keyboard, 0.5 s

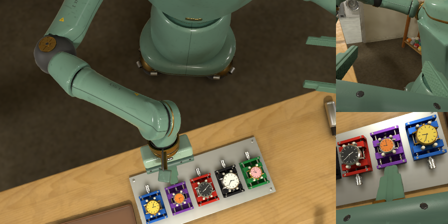R 16 797 29, 16 84 -52, -96 0 -28, 0. L 340 693 294, -97 16 20, 22 13 97, 110. Camera 1640, 0 97 24, 100 0 0

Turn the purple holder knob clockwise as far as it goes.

R> a11 f8 s4 L> d1 w1
